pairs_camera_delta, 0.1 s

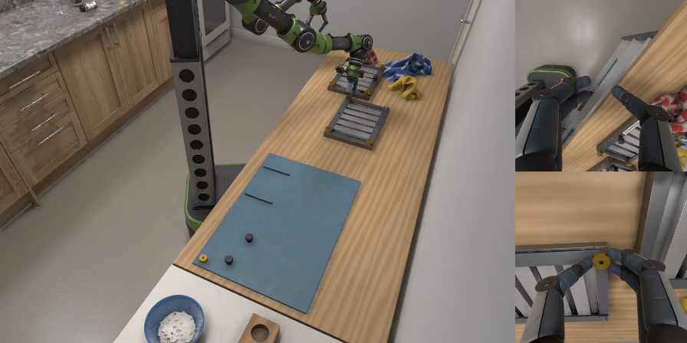R 433 -361 1815, 1 72 69, 42 -64 65, 18, tips 0 -20 145, 12 17 146, -12 15 145. L 320 -778 2119, 0 72 69, 100 -3 2, 30, tips 0 24 145, 12 -23 146, -12 -23 147. Base. Camera 1904, 0 -72 -69

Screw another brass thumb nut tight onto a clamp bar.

R: position x=+0 y=-1 z=+0 rotation rx=-0.1 ry=-12.4 rz=-11.1 grip=+5 thumb thumb_x=+0 thumb_y=-3 thumb_z=+0 index index_x=+0 index_y=+3 index_z=+0 middle middle_x=+0 middle_y=+4 middle_z=+0 | L: position x=+0 y=+0 z=+0 rotation rx=-0.1 ry=+0.0 rz=+0.0 grip=+1 thumb thumb_x=+0 thumb_y=-1 thumb_z=+0 index index_x=+0 index_y=+0 index_z=+0 middle middle_x=+0 middle_y=+0 middle_z=+0 | base forward=+0 left=+0 turn_left=+0.0
